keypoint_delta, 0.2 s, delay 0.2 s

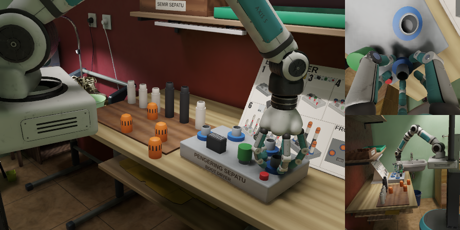R 271 412 720, 1 100 -1, 58 -1 -82, 58, tips 0 -37 146, 36 -12 147, 22 29 147, -22 31 147, -34 -11 146. Base. Camera 1254, 0 37 93, 100 -1 0

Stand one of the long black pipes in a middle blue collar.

R473450544494499504508500504t500500500i500500500m500501500r500500500l500500500 B500500500
